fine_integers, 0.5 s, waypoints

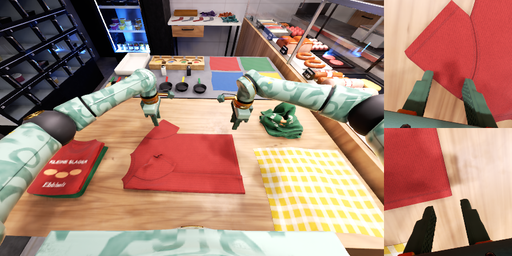R 535 -194 894, 1 0 -100, 100 -2 1, 34. L 565 171 886, -2 -1 -100, -100 1 2, 40. Base. Head 0 52. Camera 147 1 1351, 62 0 -78, 0 -100 0
53452,-19438,89393,22409,22014,112,3381,56520,17085,88634,22017,-22142,-147,3992,0,0,0,21,9009

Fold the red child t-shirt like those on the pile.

51918,-19609,84931,22413,22029,115,3381,62220,16765,84256,22082,-22207,-24,3745,0,0,0,46,9009
